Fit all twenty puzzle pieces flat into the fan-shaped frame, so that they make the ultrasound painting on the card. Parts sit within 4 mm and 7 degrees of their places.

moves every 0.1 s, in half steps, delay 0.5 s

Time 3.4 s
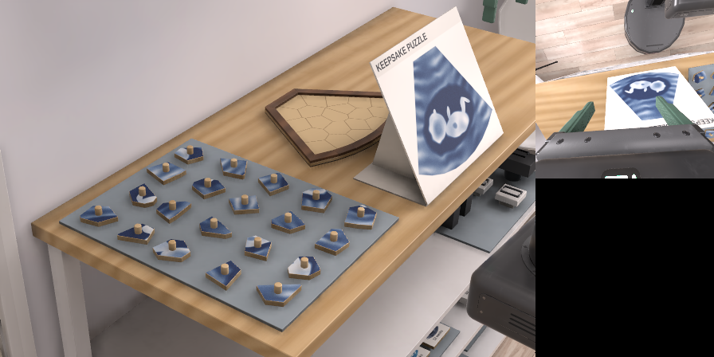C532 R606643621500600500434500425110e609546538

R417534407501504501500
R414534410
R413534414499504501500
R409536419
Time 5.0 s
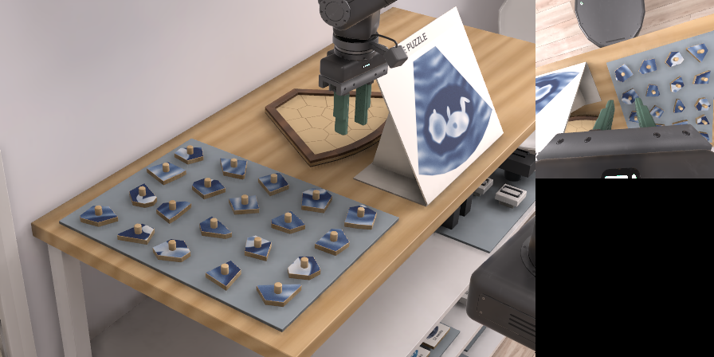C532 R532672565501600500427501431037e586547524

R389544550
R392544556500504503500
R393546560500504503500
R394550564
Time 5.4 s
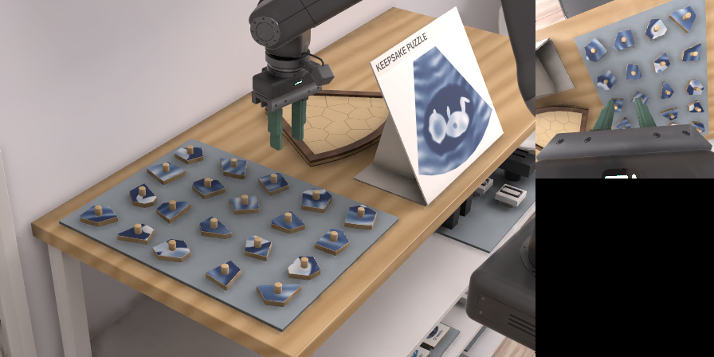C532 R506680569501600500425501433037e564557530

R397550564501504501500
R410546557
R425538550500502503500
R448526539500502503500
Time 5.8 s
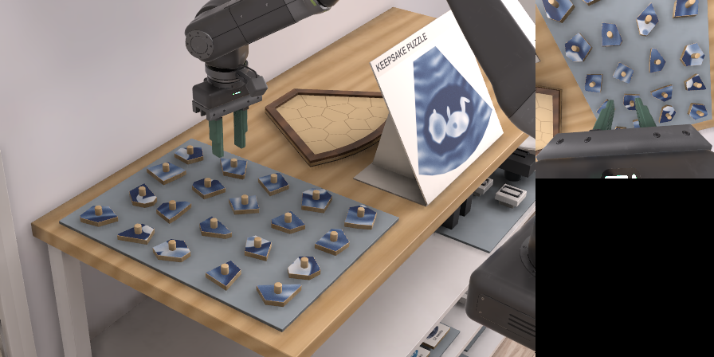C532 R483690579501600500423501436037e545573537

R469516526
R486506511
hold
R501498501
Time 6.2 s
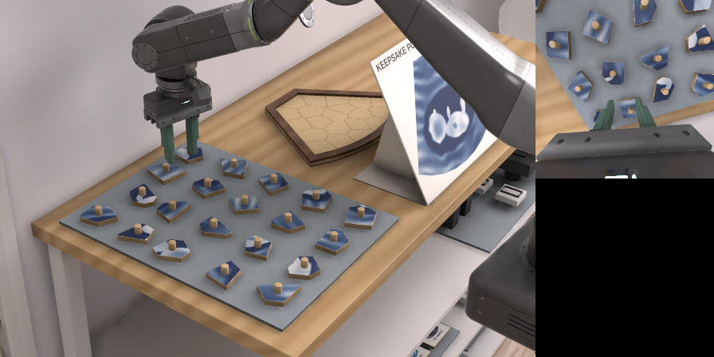C532 R462700591501600500422501437037e530594545

hold
hold
hold
hold
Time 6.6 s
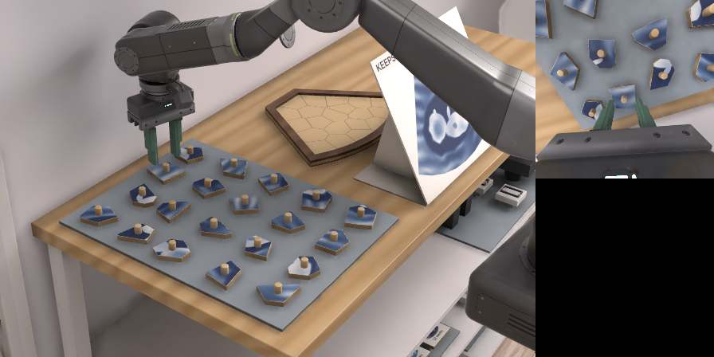C532 R455704596500600500422500438037e525606549

hold
hold
R503496500
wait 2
R503498500
hold
R503500500
R503510500
R504520499
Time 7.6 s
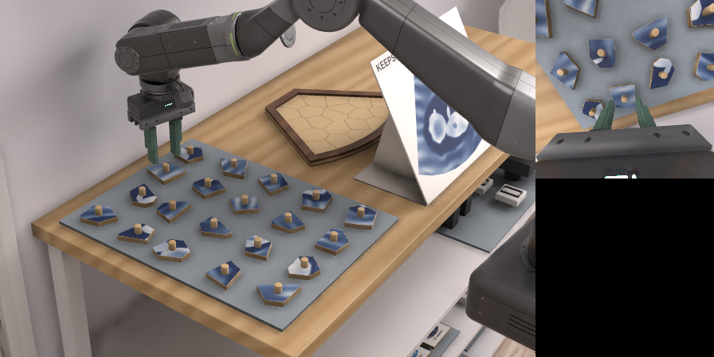C532 R455704596500600500422500438037e525605549

R504526499
R503524500500500500463
R503514500
R503504500
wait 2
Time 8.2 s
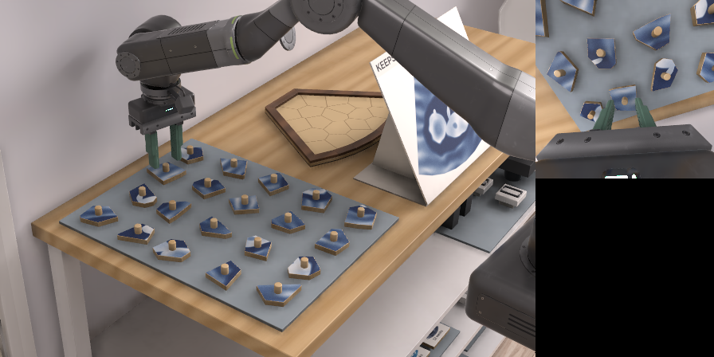C532 R456707596500600500422500438037e525606549

hold
hold
hold
R500486500
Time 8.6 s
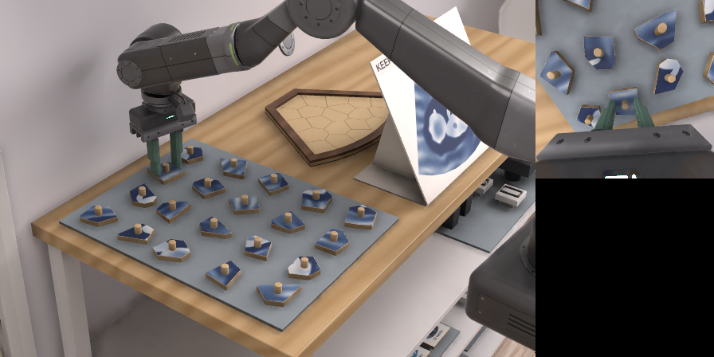C532 R456710596500600500422500438023e524608549

R503472500
R513462504
R526460508500502500500
R550464515500506500500
R572470523500510500500
R595478535500512500500
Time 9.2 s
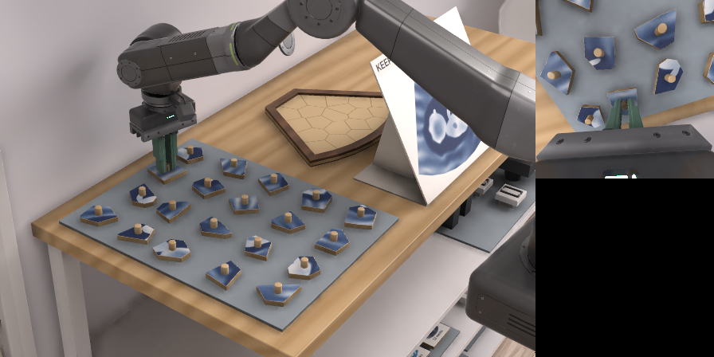C532 R456709596500600500422500438011e524608549

R611486539499512499500
R618494540499512499500
R616496539500514500500
R616498539501514499500
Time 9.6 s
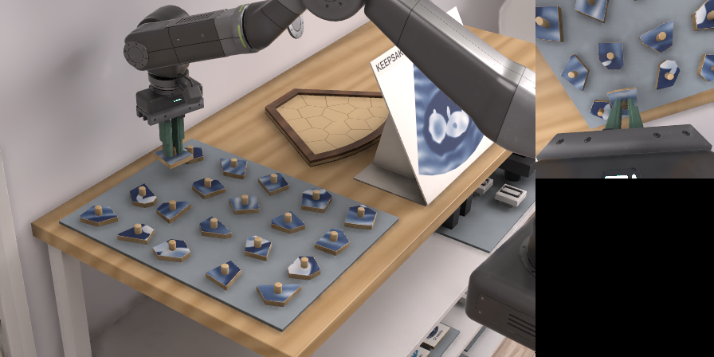C532 R461701598500600500420500439011e528600550

R616498539501514499500
R616502539500514500500
R613504539500514500500
R601508535501512499500
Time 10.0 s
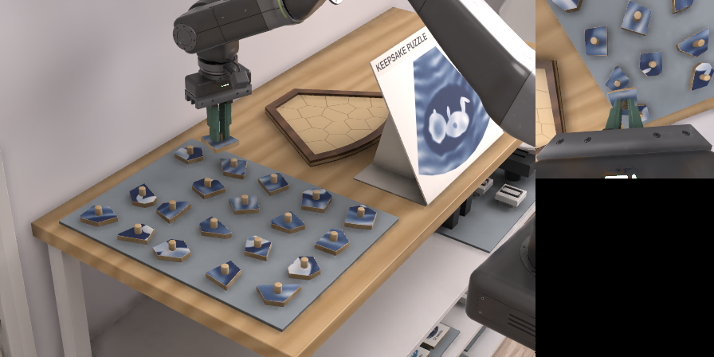C532 R483698606500600500415500447011e540587554

R585510528500510497500
R560512519
R538514512500504500500
R518510504
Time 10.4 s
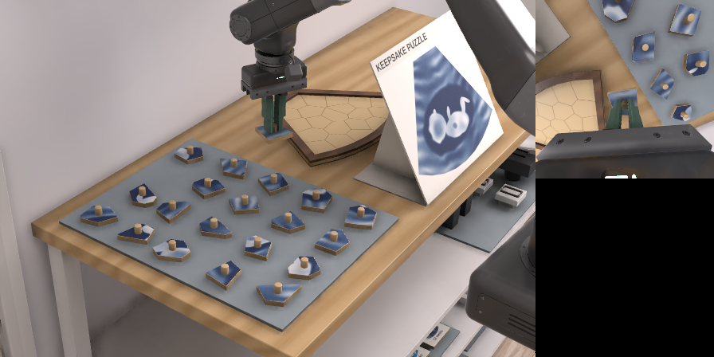C532 R508699614500600500410500456011e552579560

hold
hold
hold
hold
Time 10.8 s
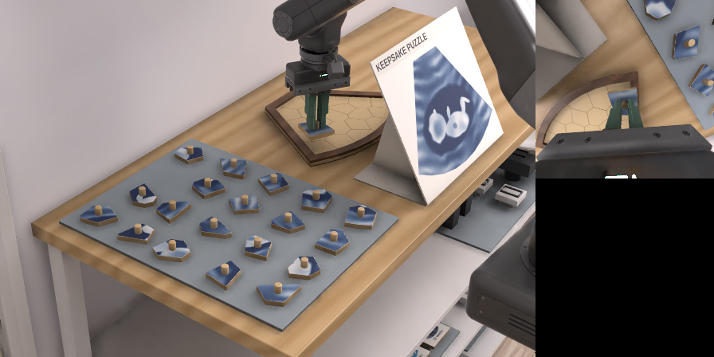C532 R526701621500600500407500463011e559576565

hold
hold
hold
R500498497
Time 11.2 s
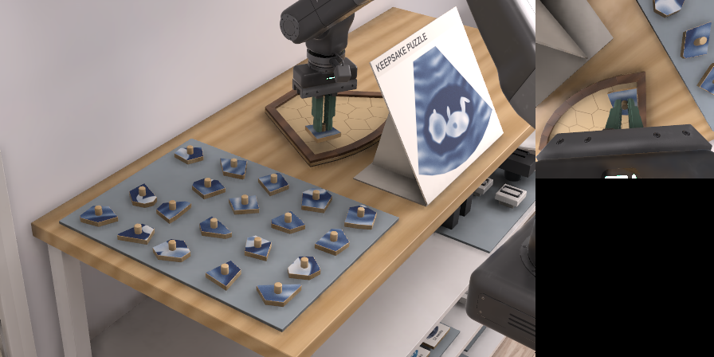C532 R528702621500600500407500464011e560576566

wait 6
R500508497
R497516497
R497520497
R500518497
R501516499
R501512499
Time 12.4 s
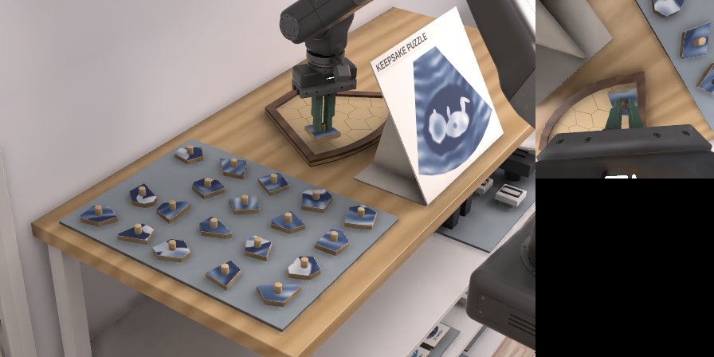C532 R528702621500600500407500464011e560576566

R501508496
R499506493
R499504493
R500504497
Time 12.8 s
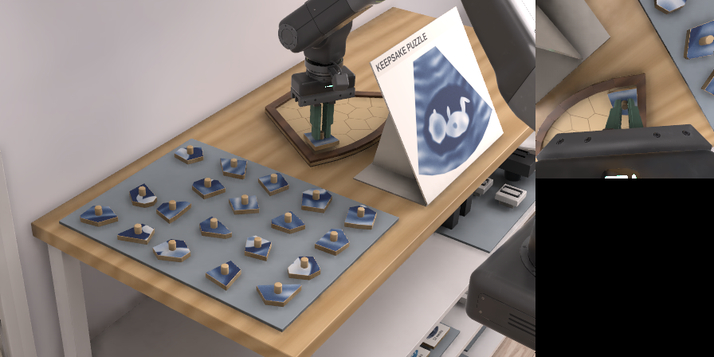C532 R527707621500600500407500464011e558578567

hold
hold
R501500499500500500513
hold
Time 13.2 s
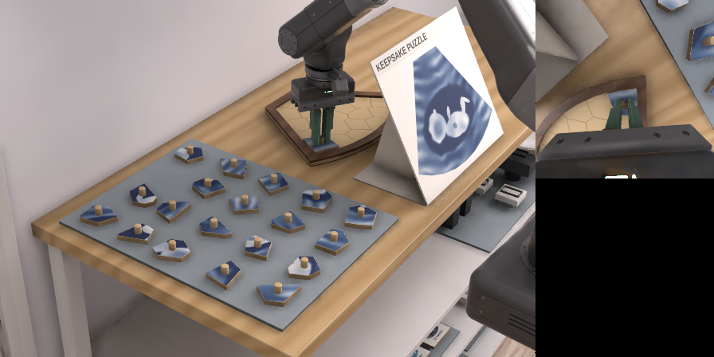C532 R527709620500600500407500463011e557580568

hold
hold
hold
hold
R500486500
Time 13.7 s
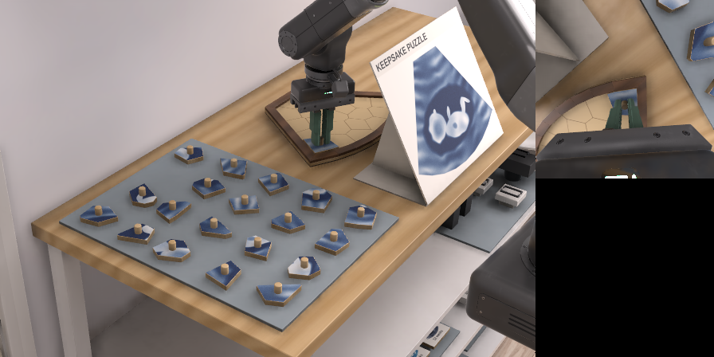C532 R527709620500600500407500463011e557580568

R500476497
R494470489
R487470479500500500513
R473474459
R460480441500498500500
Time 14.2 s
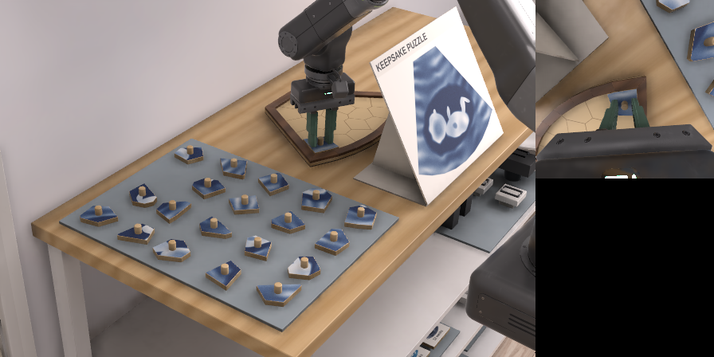C532 R527709620500600500407500463024e557580568

R447486420
R437492410500496500500
R434496404
R436498403500496500500
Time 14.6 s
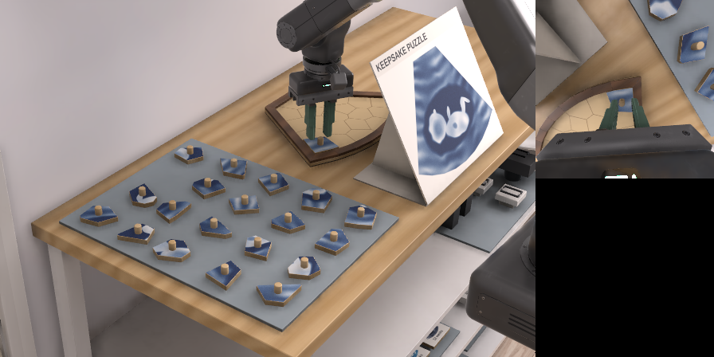C532 R525703617500600500407500464024e558575563

R436500403
R436504406499496501500
R443510416
R451512430
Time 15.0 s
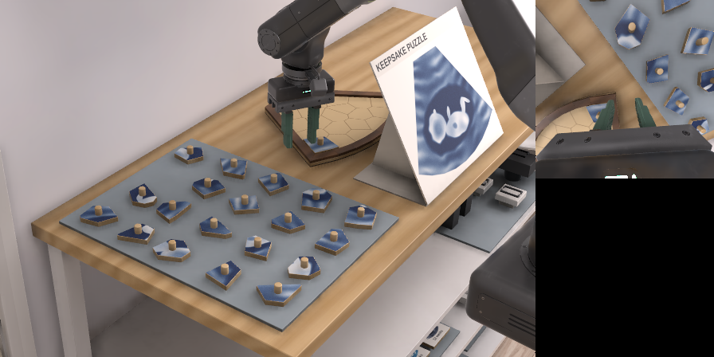C532 R515701603500600500408500462037e554573554

R467514451500498500500
R480512469
R491508486
hold
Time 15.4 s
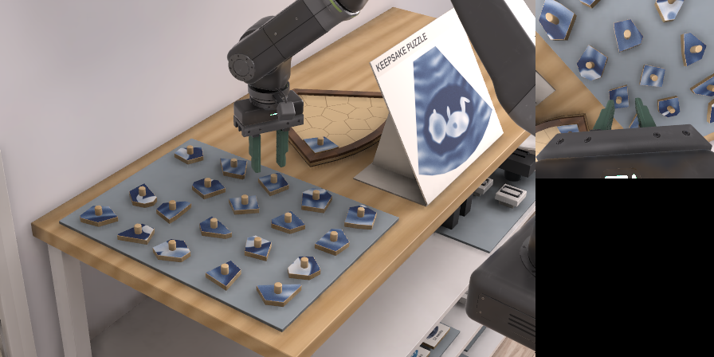C532 R500701582500600500409501459037e547573542

hold
hold
hold
hold
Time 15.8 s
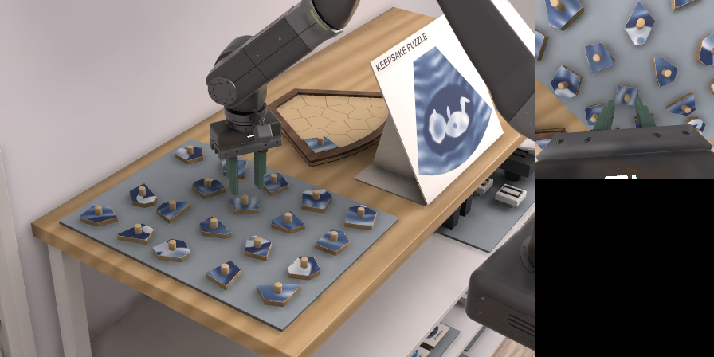C532 R492704571501600501409501458037e542575536

hold
R504498501
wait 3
R503508500
R503518500
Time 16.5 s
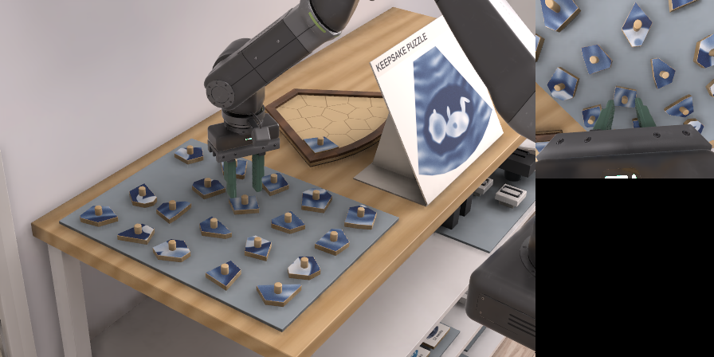C532 R492705570500600500409501458037e541576536

R503522500
R501518499500500500464
R501510499
hold
R503500500
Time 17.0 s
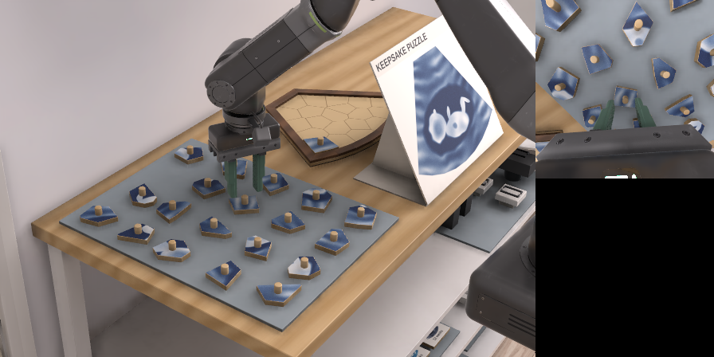C532 R492706570500600500409500458037e541576536

hold
hold
hold
hold
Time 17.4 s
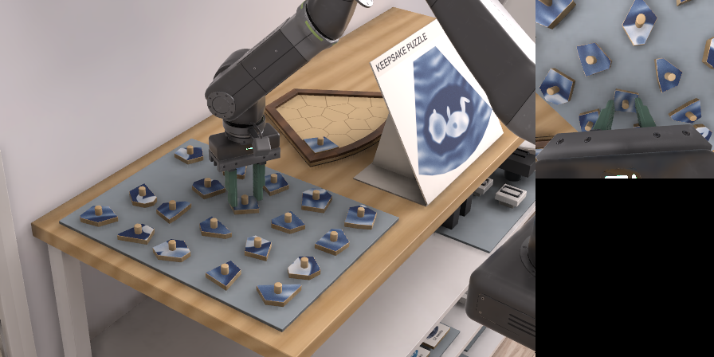C532 R492710570501600500409501458037e539578537

R503486500
R503474503
R507464510
R513460524500502500500
R524462546500504500500
R536470569500506500500
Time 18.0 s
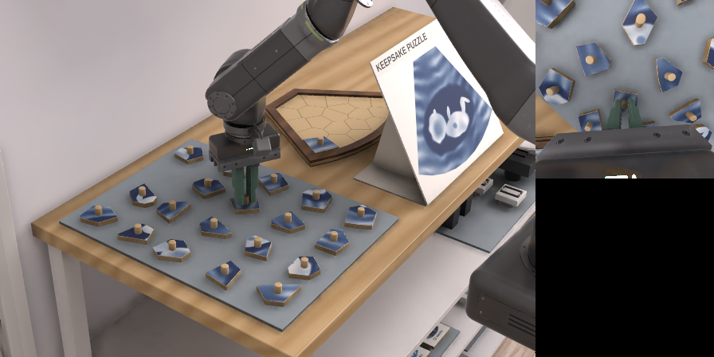C532 R492710570500600500409500458011e539578537

R549480590500508500500
R556490606500508500500
R562494611500508500500
R563498610500510500500
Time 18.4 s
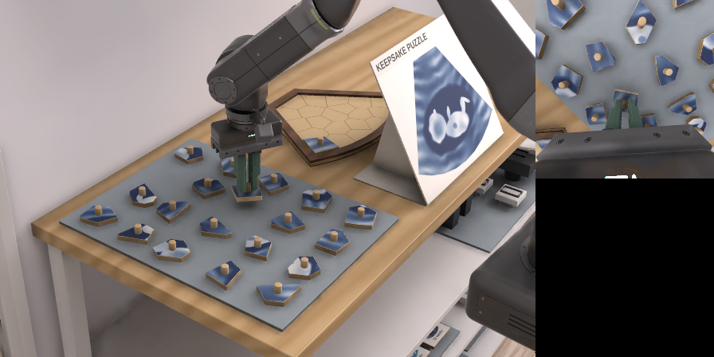C532 R494703573500600500409501459011e543575537

R566498607501510501500
R567498606503508500500
R572498604501508499500
R573500603500510500500
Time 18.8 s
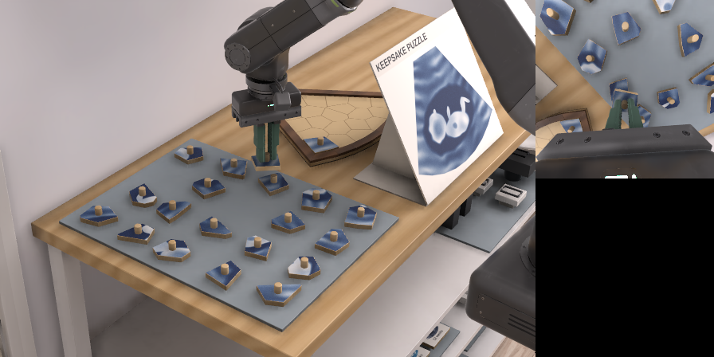C532 R503699591500600500407500464011e549573547

R577500601500510500500
R580498598501508499500
R581498594501508499500
R583498593503510500500
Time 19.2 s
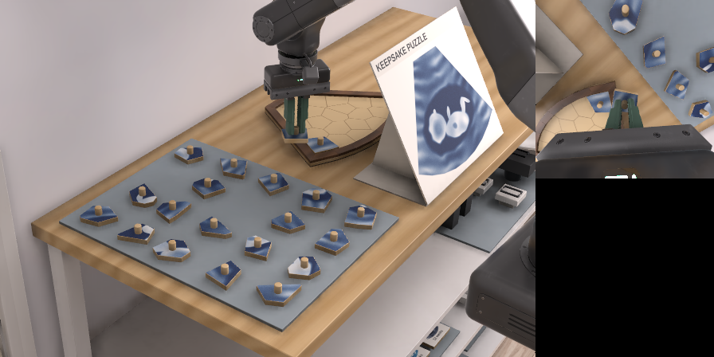C532 R517698614500600500405500470011e556575561

R586500590501510501500
R584504588500510500500
R577508579501508499500
R566512565501506499500
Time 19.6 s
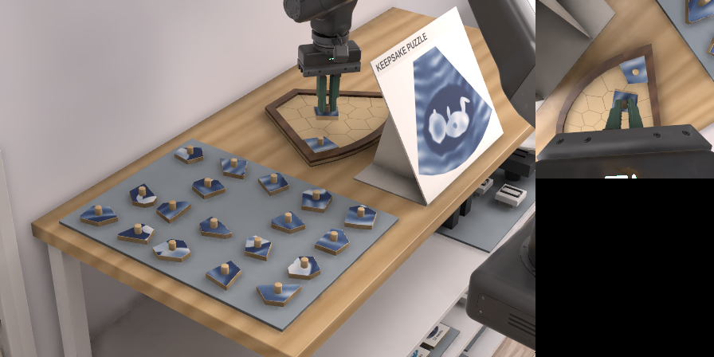C532 R533699637500600499403500476011e564580574

R547514543
R528514525500502500500
R513506510
hold
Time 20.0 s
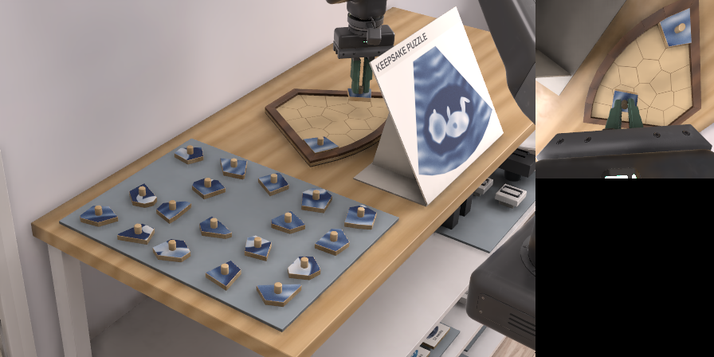C532 R553699659500600499401500484011e575587588

hold
hold
hold
hold
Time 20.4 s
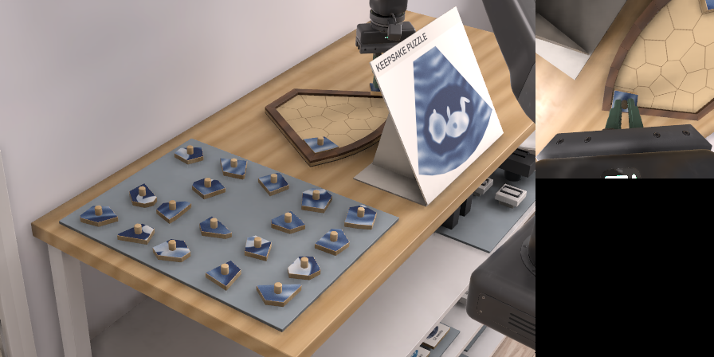C532 R562703668500600499401500487011e578592593

R499498496
R497498494
hold
hold
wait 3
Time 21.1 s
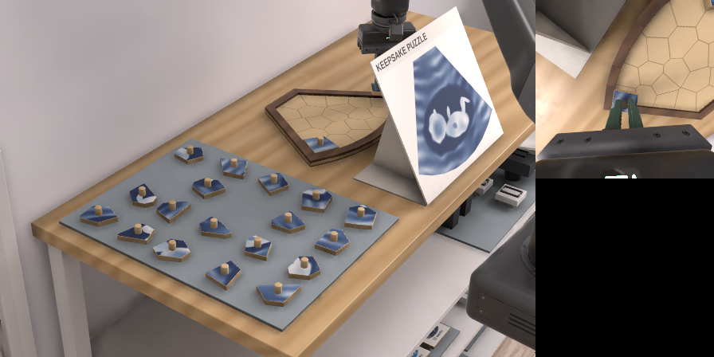C532 R562703668500600500401500487011e578591593

hold
R501506499
R501512499
R501516499
R501516499
R501516499
R501512499
R503508500
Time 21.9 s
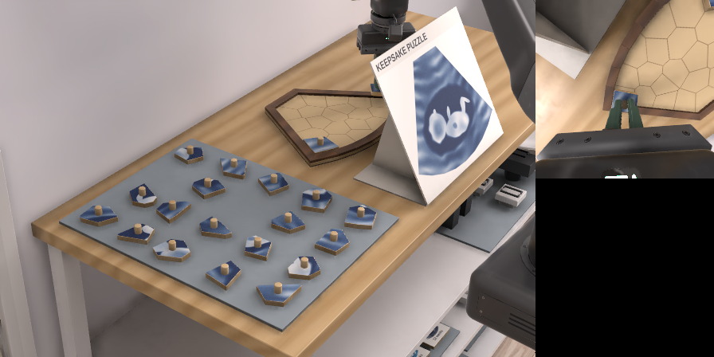C532 R562703667500600500401500487011e578592593

R506504500
R503504500
R501504499
hold
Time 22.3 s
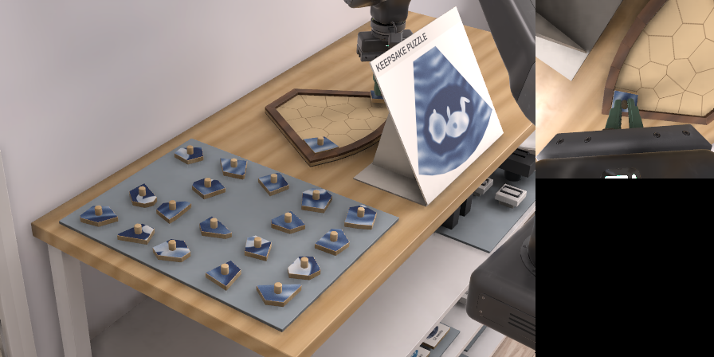C532 R562707668500600499401500487011e578594594

hold
R501498499501502499512
hold
hold
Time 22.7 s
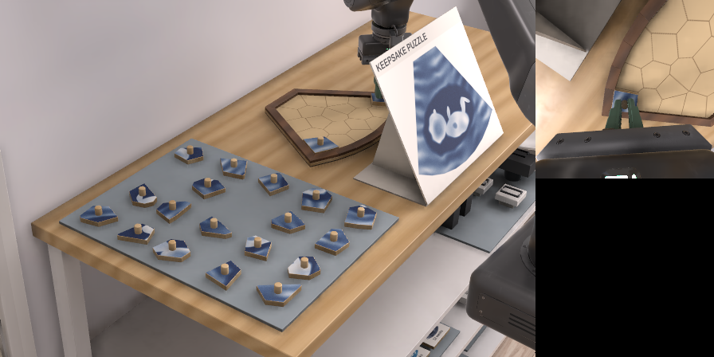C532 R563709668500600499401500487011e578595595

hold
R501498499500500500500
hold
hold
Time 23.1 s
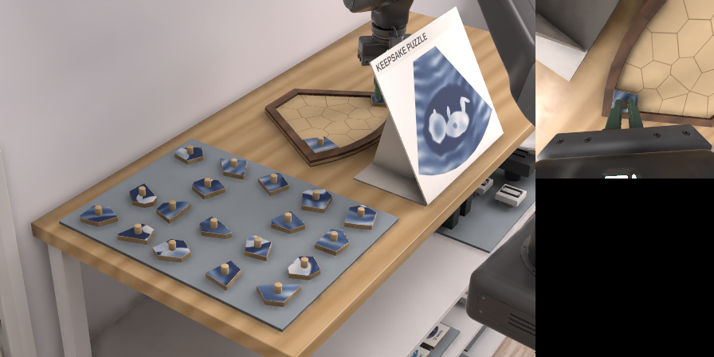C532 R563709668500600500401500487011e578595595

hold
R500486497
R499476496
R491470489
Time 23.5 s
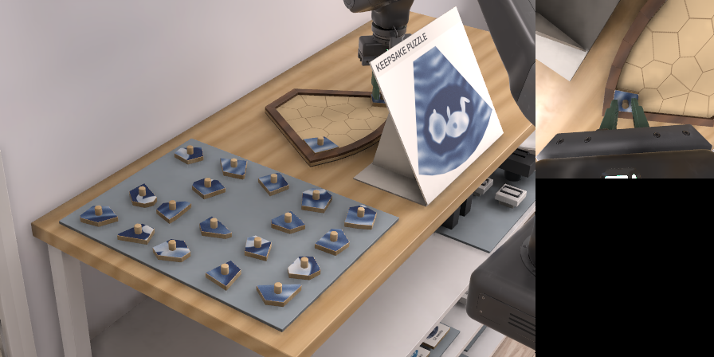C532 R563709668500600500401500487023e578595595

R483472478500500500514
R467474459500502500500
R451480438
R437484418500502500500
R429490404500504500500
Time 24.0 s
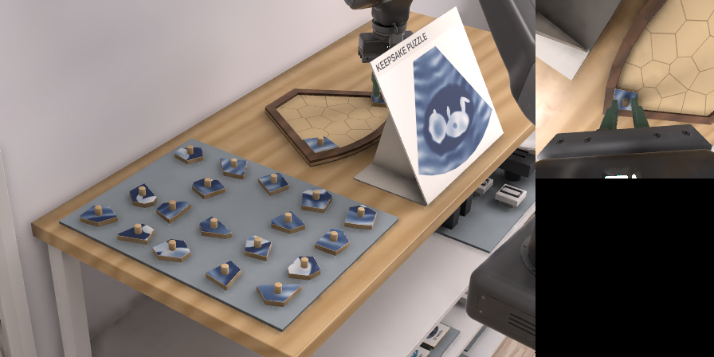C532 R563707668500600500401500487023e578594594

R426494399500504500500
R426498399500504500500
R428498396500504500500
R431498393500504500500
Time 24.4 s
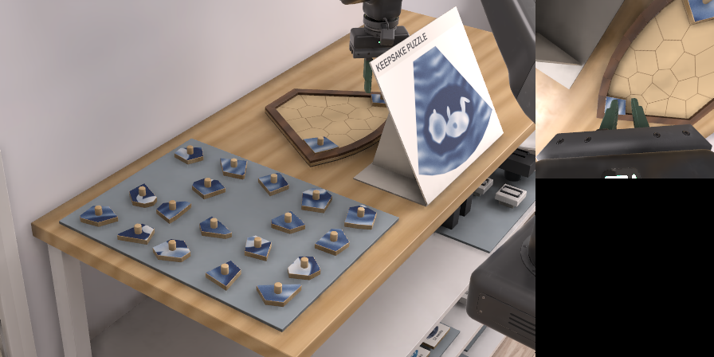C532 R556702660500600500401500488026e575587588

R435498392
R438498392499504501500
R444498389499504501500
R447498386499504501500
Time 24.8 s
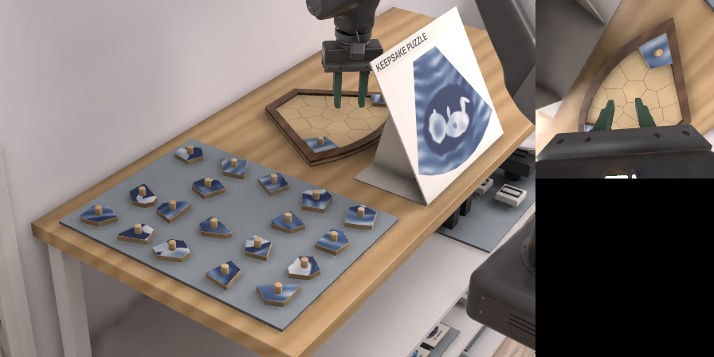C532 R540701640501600500400501491037e567580576

R452498383500504500500
R458498383500504500500
R464500380
R467500380499504501500
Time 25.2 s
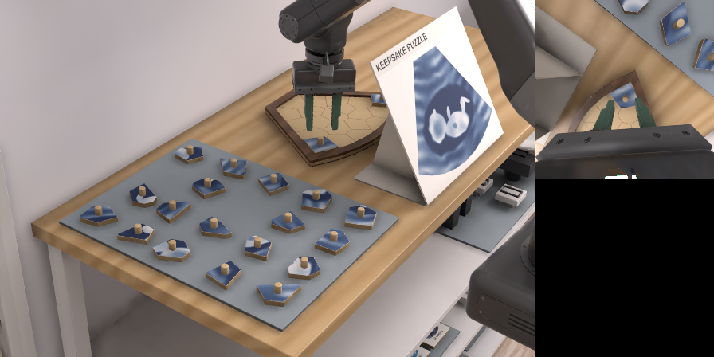C532 R526701617501600500400501494037e559574563

R474498379
R478498377499504501500
R483498377
R486500377500504500500
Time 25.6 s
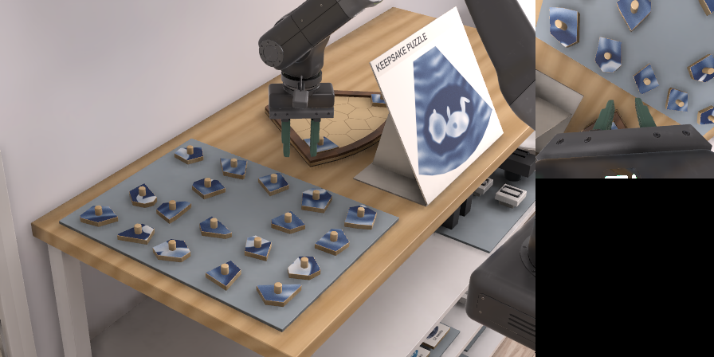C532 R515701592501600501400501497037e554570548

R491498376
R492498374499504501500
R496500376497504500500
R499504378497504500500
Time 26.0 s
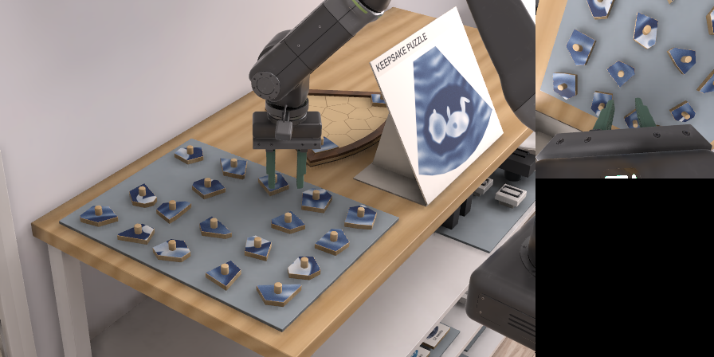C532 R509701566500600500400500500037e551566533

R499508393
R499512409499502501500
R501516436
R503516460
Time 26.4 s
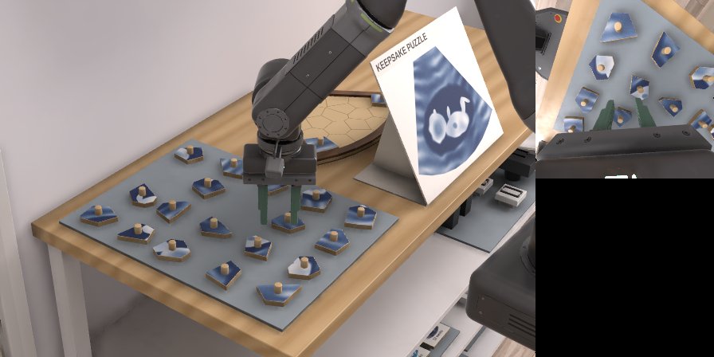C532 R506701539500600501400500502037e551564517

R503510483
hold
R500498500
R500498500500502500500
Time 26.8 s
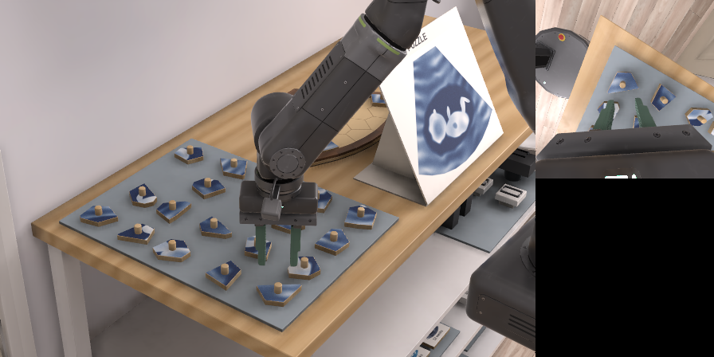C532 R505703515500600501400500505037e551564504

hold
R503498500500500500500
hold
hold
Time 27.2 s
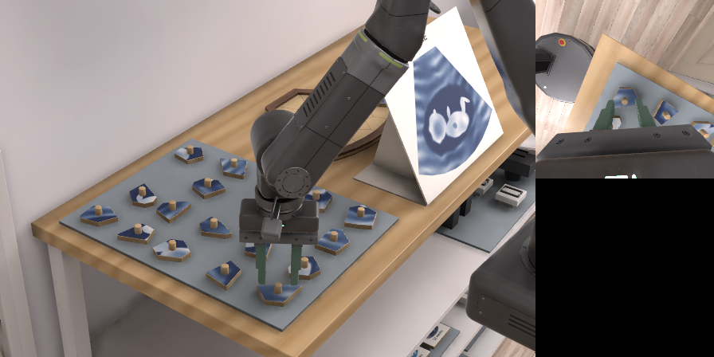C532 R506705510500600500400500505037e549565500

R503498503
R504500504
hold
R501498501
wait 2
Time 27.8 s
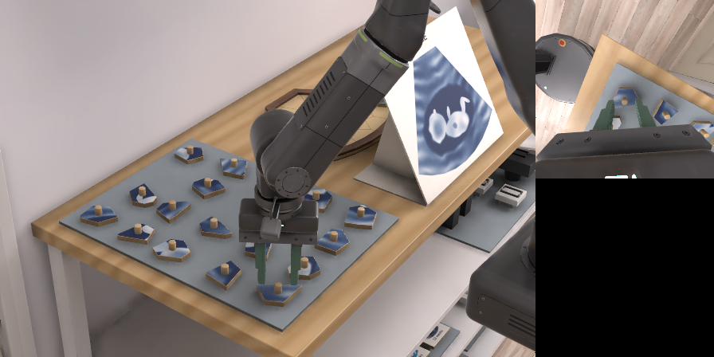C532 R506705510500600500400500505037e549565500

R501508501
R501518501
R501522501
R501518501500500500463
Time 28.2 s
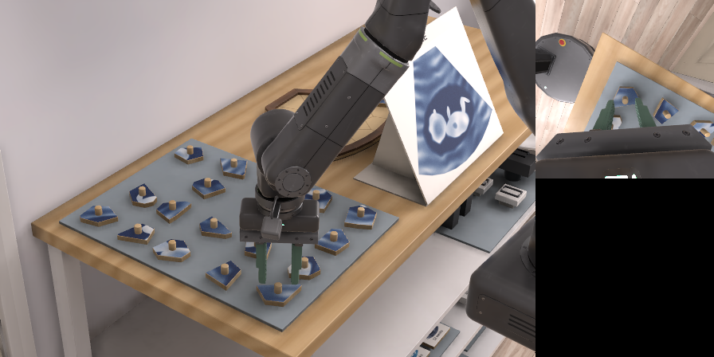C532 R506705510500600500400500505037e549565500

R501512501
hold
R503500500
hold
